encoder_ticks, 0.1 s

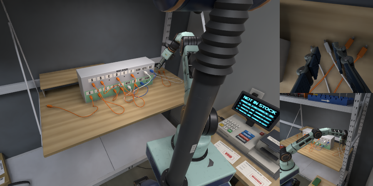R joints 23 55 -3 49 30 65 -70, 742 -190 76, 38 28 -88, 58 -81 -1, 30. Torso joints 325. Camera -280 349 583, 78 -29 -56, -33 -94 4
2305,2679,2012,2603,2389,2782,1250,30,325

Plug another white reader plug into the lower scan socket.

2316,2672,2026,2628,2404,2758,1229,30,325
